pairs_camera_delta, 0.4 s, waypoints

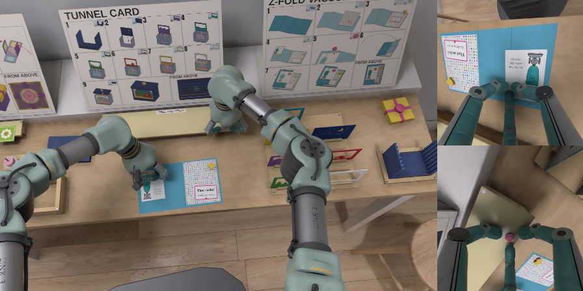R 19 -58 1162, 0 39 92, 10 92 -38, 30, tips 0 -23 133, 20 12 133, -20 11 133. L -179 85 1120, 32 49 81, -76 64 -9, 6, tips 0 10 145, 11 -6 146, -9 -6 146. Base. Camera 1081, 0 -39 -92

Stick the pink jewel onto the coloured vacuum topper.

R: position x=+0 y=-1 z=+2 rotation rx=-0.1 ry=+0.0 rz=+0.0 grip=+1 thumb thumb_x=+0 thumb_y=+0 thumb_z=+0 index index_x=+1 index_y=+0 index_z=+0 middle middle_x=+0 middle_y=+0 middle_z=+0 | L: position x=+0 y=-3 z=-7 rotation rx=-0.1 ry=-0.1 rz=+0.1 grip=+4 thumb thumb_x=+0 thumb_y=+4 thumb_z=+3 index index_x=+0 index_y=+0 index_z=+0 middle middle_x=-4 middle_y=+0 middle_z=+1 | base forward=+0 left=+0 turn_left=+0.0
